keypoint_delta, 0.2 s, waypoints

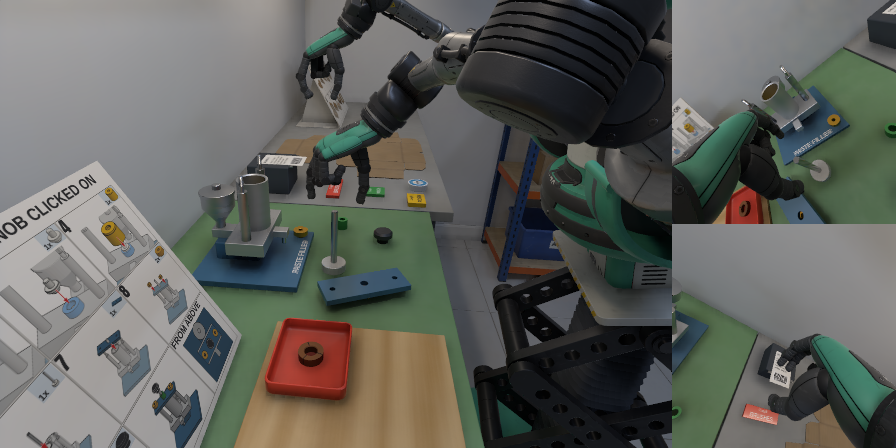R -30 151 927, 0 100 0, -96 0 27, 42, tips 15 18 124, 24 75 125, 6 76 125, -10 40 66, -22 39 59. L 5 270 638, -4 100 1, 99 4 -11, 46, tips 15 -5 125, 15 -89 126, 7 -43 74, -10 -40 66, -21 -39 59. Base. Camera 422, 1 46 89, 100 -2 0

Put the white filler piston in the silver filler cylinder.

R500500500495500501504500499t500500500i500500500m500500500r500501500l500501499 L500510501505501499496501500t500500500i500500500m500500500r500500500l500500500 B500500500
